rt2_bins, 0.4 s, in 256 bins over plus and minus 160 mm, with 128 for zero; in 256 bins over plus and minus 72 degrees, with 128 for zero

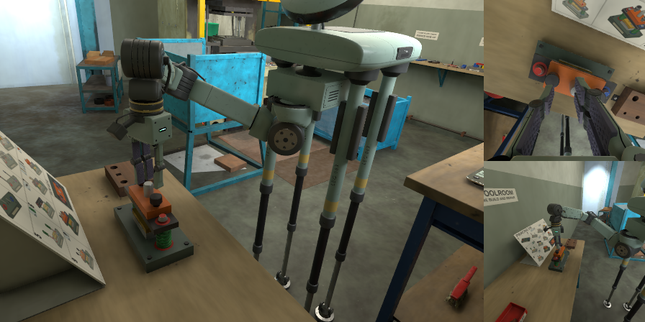R 688 -19 173, 0 0 -100, 16 -99 0, 32. Base. Camera 1000 522 523, -67 -60 -44, -69 72 7

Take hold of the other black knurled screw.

0 124 107 128 128 128 214 187 128 128 128
